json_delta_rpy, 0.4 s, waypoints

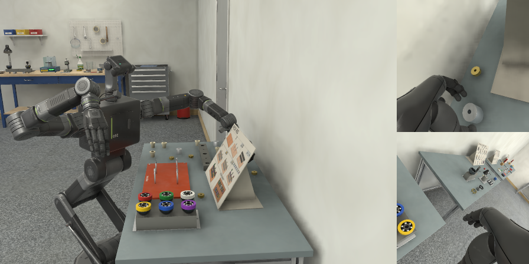R 473 -430 322, 0 0 -100, 88 -47 0, 96, tips 15 -12 123, 21 106 124, 4 106 125, -13 107 122, -28 104 102. L 564 429 50, 0 0 -100, -100 -1 0, 54, tips 15 -12 124, 24 -81 126, 6 -81 125, -10 -40 66, -21 -39 60. Base. Camera 1460 -1210 706, -57 78 -26, 81 59 -1

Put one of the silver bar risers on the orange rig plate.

{"right": {"position": {"x": 0.2, "y": 0.0, "z": 0.0}, "rotation": {"roll": 0.0, "pitch": -0.1, "yaw": 0.0}}, "left": {"position": {"x": 0.1, "y": -0.1, "z": -23.5}, "rotation": {"roll": -0.5, "pitch": -0.1, "yaw": 0.0}, "grip": 0.30, "thumb": {"thumb_x": 0.0, "thumb_y": -13.1, "thumb_z": 0.0}, "index": {"index_x": 0.0, "index_y": 14.3, "index_z": 0.0}, "middle": {"middle_x": 0.0, "middle_y": 13.9, "middle_z": 0.0}, "ring": {"ring_x": -0.1, "ring_y": -0.5, "ring_z": -0.3}, "little": {"little_x": 0.3, "little_y": 0.0, "little_z": 0.0}}, "base": {"forward": 0.0, "left": 0.1, "turn_left": 0.0}}
